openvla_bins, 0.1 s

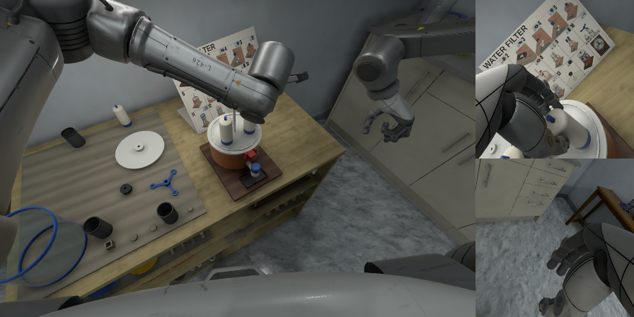R 418 -76 609, 0 57 82, 91 34 -24, 42, tips 14 22 134, 26 79 135, 7 80 135, -11 44 71. L 39 -144 620, 1 56 83, 39 76 -52, 33, tips 15 -26 134, 26 -76 136, 7 -75 135, -11 -44 69. Base. Head -6 55. Camera 666, 0 -56 -83

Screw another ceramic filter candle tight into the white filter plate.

128 128 128 128 128 128 103 128 128 128 128 128 128 128 128 128 128 128 128 128 128 128 128 127 126 44 128 127 128 128 129 128 128 130 128 128 128 126 128 128 128 128 128
